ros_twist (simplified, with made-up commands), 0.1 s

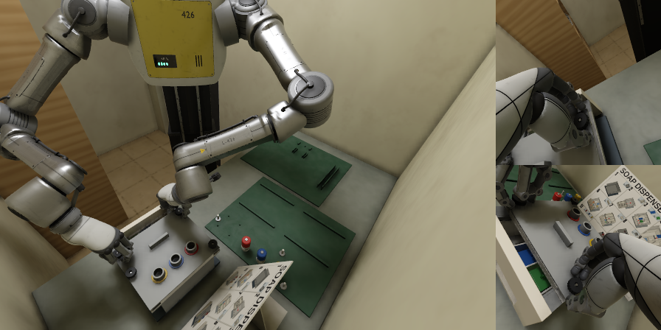R 565 -209 131, 0 0 -100, 43 90 0, 33, tips 15 26 134, 26 75 135, 7 76 135, -11 43 71. L 447 -47 131, 0 0 -100, 70 71 0, 34, tips 14 -25 134, 25 -75 136, 7 -76 135, -11 -43 71. Base. Camera 924 49 752, -72 18 -67, 19 98 6

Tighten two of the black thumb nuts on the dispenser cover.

right_twist: {linear: {x: 0.000, y: 0.000, z: 0.000}, angular: {x: 0.00, y: 0.00, z: 0.00}}
right_gripper: {position: 0.031}
right_thumb: {thumb_x: -0.003, thumb_y: 0.012, thumb_z: -0.002}
right_index: {index_x: 0.000, index_y: -0.029, index_z: 0.000}
right_middle: {middle_x: 0.001, middle_y: -0.021, middle_z: 0.000}
right_ring: {ring_x: 0.000, ring_y: 0.000, ring_z: 0.000}
left_twist: {linear: {x: 0.000, y: 0.000, z: 0.000}, angular: {x: 0.00, y: 0.00, z: 0.00}}
left_gripper: {position: 0.031}
left_thumb: {thumb_x: 0.001, thumb_y: -0.031, thumb_z: 0.001}
left_index: {index_x: 0.000, index_y: 0.034, index_z: 0.002}
left_middle: {middle_x: 0.000, middle_y: 0.025, middle_z: 0.003}
left_ring: {ring_x: 0.000, ring_y: 0.000, ring_z: 0.000}
cmd_vel: {linear: {x: 0.000, y: 0.000}, angular: {z: 0.00}}
